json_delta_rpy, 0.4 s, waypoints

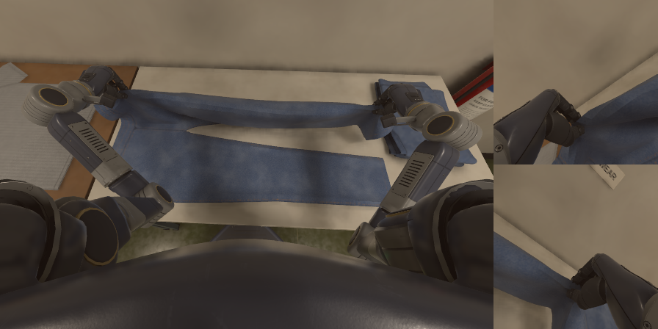R 499 -413 993, 42 -2 -91, 91 -4 42, 0, tips 16 34 125, 21 49 125, 4 47 126, -13 47 122, -28 49 109. L 555 397 1005, 42 -3 -91, -91 4 -42, 1, tips 15 -32 124, 22 -48 125, 5 -48 126, -12 -47 122, -28 -49 109. Base. Head 0 66. Camera 93 0 1458, 40 0 -91, 0 -100 0

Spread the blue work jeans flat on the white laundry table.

{"right": {"position": {"x": 31.1, "y": -1.7, "z": 1.3}, "rotation": {"roll": -0.2, "pitch": -0.2, "yaw": -0.1}, "thumb": {"thumb_x": 3.8, "thumb_y": 39.4, "thumb_z": -19.9}, "index": {"index_x": -3.0, "index_y": -21.4, "index_z": -10.9}, "middle": {"middle_x": 1.1, "middle_y": -11.0, "middle_z": -6.8}, "ring": {"ring_x": 0.1, "ring_y": 0.8, "ring_z": 0.0}, "little": {"little_x": 0.1, "little_y": 0.0, "little_z": 0.0}}, "left": {"position": {"x": 31.9, "y": 1.1, "z": 1.3}, "rotation": {"roll": 0.2, "pitch": -0.2, "yaw": 0.2}, "grip": 0.00, "thumb": {"thumb_x": 4.6, "thumb_y": -38.7, "thumb_z": -18.6}, "index": {"index_x": -3.6, "index_y": 20.9, "index_z": -10.7}, "middle": {"middle_x": 0.3, "middle_y": 11.7, "middle_z": -6.8}, "ring": {"ring_x": 0.0, "ring_y": -0.6, "ring_z": -0.1}, "little": {"little_x": 0.1, "little_y": 0.0, "little_z": 0.0}}, "base": {"forward": -29.6, "left": 0.1, "turn_left": 0.0}}
